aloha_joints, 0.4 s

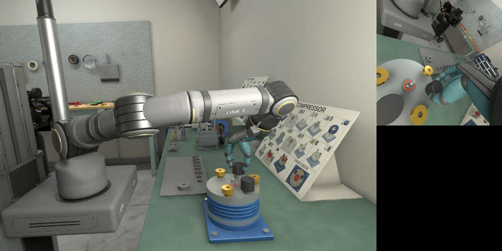R joints 43 73 80 56 -35 105 -108, 508 -35 133, 0 1 -100, -56 83 0, 27, tips 12 19 104, 20 59 105, 5 59 105. Torso joints 486. Base. Camera 363 -605 368, 2 98 -20, 100 -3 -4
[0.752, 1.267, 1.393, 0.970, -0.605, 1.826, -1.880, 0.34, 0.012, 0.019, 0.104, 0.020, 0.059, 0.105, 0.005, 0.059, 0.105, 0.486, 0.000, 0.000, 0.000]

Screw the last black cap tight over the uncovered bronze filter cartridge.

[1.101, 1.162, 1.439, 1.428, -0.534, 1.270, -1.276, 0.15, 0.014, 0.033, 0.101, 0.019, 0.054, 0.104, 0.005, 0.053, 0.103, 0.486, 0.000, 0.000, 0.000]
